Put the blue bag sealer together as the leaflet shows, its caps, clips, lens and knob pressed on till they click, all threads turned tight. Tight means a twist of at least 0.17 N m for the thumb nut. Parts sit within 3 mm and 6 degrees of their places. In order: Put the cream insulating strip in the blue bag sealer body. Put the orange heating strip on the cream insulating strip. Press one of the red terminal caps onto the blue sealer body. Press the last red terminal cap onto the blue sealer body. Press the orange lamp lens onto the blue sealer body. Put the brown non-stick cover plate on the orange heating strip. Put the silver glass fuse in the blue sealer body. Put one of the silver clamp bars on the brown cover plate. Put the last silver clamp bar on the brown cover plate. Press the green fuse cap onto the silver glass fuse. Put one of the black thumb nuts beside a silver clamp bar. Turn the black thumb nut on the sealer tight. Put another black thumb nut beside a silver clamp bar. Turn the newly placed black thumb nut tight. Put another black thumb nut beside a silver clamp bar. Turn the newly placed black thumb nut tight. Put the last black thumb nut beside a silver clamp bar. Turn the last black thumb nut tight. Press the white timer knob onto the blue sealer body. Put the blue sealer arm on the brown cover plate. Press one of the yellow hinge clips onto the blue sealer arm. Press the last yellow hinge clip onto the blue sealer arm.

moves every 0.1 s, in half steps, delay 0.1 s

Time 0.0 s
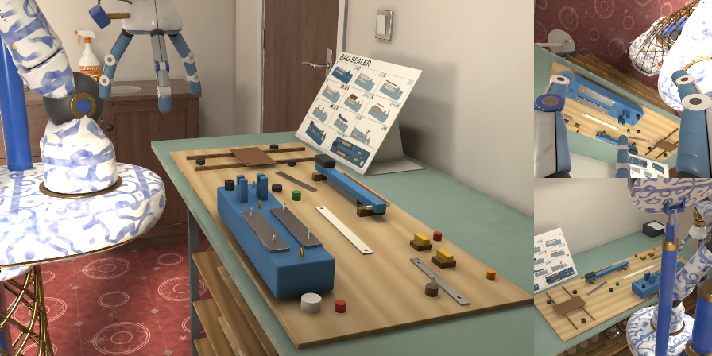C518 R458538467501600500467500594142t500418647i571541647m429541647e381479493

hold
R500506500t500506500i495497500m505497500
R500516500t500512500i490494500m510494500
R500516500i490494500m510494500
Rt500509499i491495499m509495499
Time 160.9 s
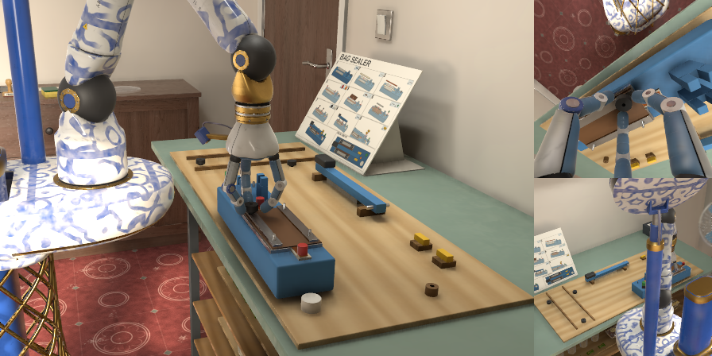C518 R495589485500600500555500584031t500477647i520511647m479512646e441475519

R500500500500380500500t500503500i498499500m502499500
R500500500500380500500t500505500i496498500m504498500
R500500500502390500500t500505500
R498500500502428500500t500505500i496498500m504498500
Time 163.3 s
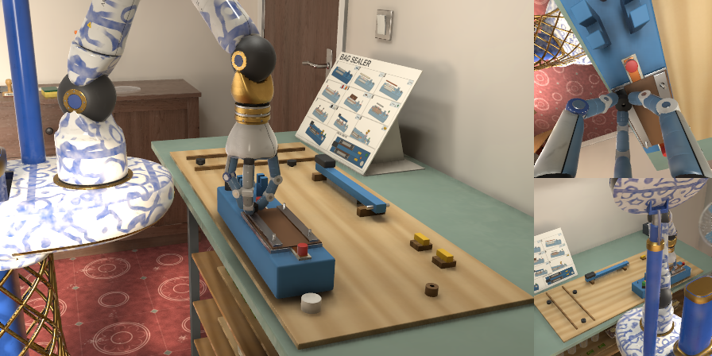C518 R495589486500600500567500426018t500484646i515508646m485508646e446476526

R502498498500620500500
R500498498500620500500
R500498498498618500500
R500498498498620500500
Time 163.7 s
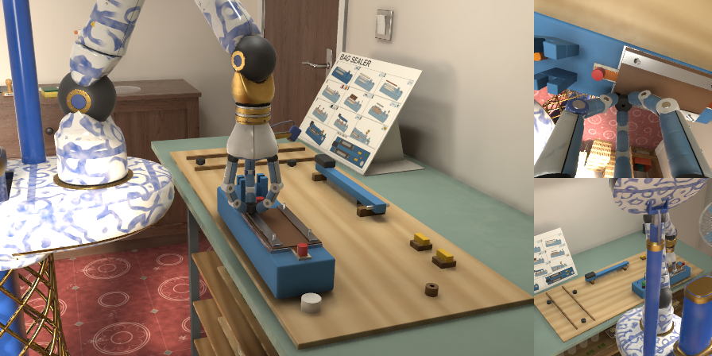C518 R495589486500600500488500401018t500484646i515508646m485508646e448477530

R500498498498620500500
R499498496498620500500e518510530
R500498498498620500500
R500498498498620500500
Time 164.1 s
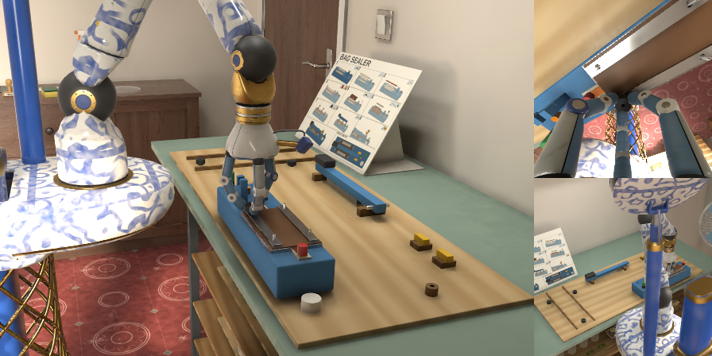C518 R495589486500600500417500445018t500484646i515508646m484508646e452479535

R498498498500620500500
R498498498500620500500
R498498498498612500500
R498498498498572502500
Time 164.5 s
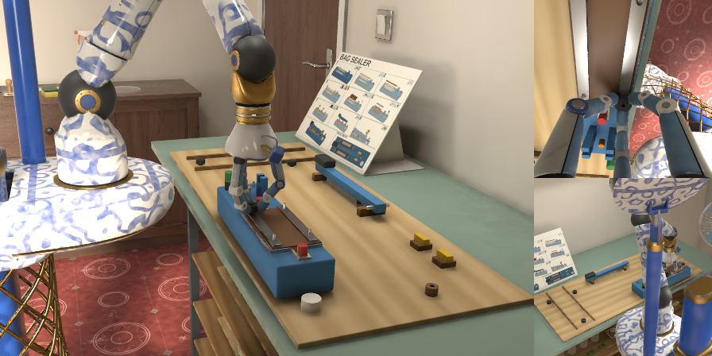C518 R495590486500600500403500526018t500484646i515508646m484508646e456482542

R498498498500528502500
Rt500514493i483491490m515493492
Rt500515493i481490489m517492491
Rt500512494i485492492m514493493
Rt500504498i495497498m505497498
Rt500499500i501500500m499500500
Rt500499500i501501500
Rt500499500i501501500m499501500
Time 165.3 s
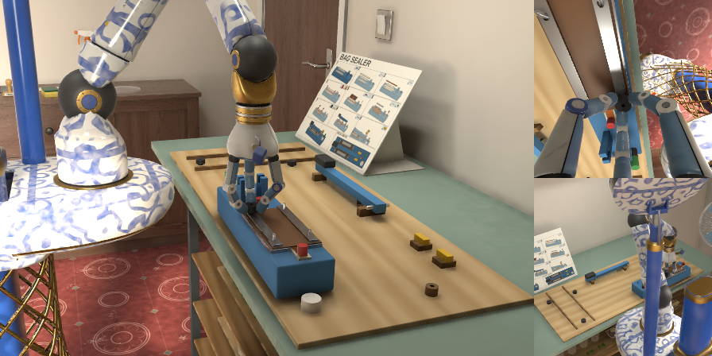C518 R495589486500600500407500537022t500481647i516509646m482508646e457483543

Rt500498499i502501499m499501499
Rt500497499i503502499m498502499
Rt500497499i503502500m498502499
Rt500498500
Rm500501501
